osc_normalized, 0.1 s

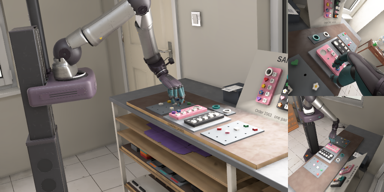R 512 78 79, 0 0 -100, 59 -81 0, 24, tips 15 29 124, 24 65 125, 7 70 129, -10 40 66, -21 40 59. Base. Camera 144 -1604 639, 12 95 -29, 98 -16 -10

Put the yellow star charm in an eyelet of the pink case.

[0.002, 0.135, 0.002, -0.004, 0.002, 0.013, 0.55, 0.000, 0.000, 0.000, 0.000, 0.000, 0.000, 0.000, -0.007, -0.008, 0.000, 0.000, 0.000, 0.000, 0.000, 0.000, 0.000, 0.000, 0.000]
